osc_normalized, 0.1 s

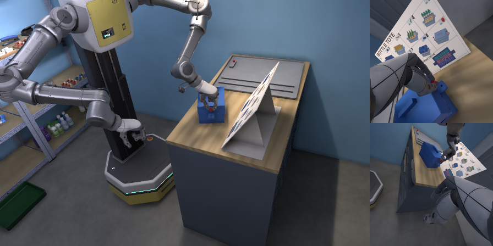R 550 -327 957, 0 0 -100, 34 94 0, 31, tips 13 18 134, 16 83 135, 7 47 80, -11 44 71. L 667 59 941, -5 13 -99, -93 -38 0, 0, tips 17 -39 134, 18 -63 135, 7 -48 68, -11 -46 60. Base. Camera 1301 -788 1700, -55 56 -62, 77 63 -11

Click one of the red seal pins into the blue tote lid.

[0.000, 0.000, 0.000, 0.000, 0.000, 0.000, 0.40, 0.000, 0.000, 0.000, 0.000, 0.000, 0.000, 0.000, 0.000, 0.000, 0.000, 0.000, 0.000, 0.003, 0.000, -0.043, -0.011, 0.006, 0.000, 1.00, 0.000, 0.000, 0.000, 0.000, 0.000, 0.000, 0.000, 0.000, 0.000, 0.000, 0.000, 0.000, 0.000, 0.000, 0.000]
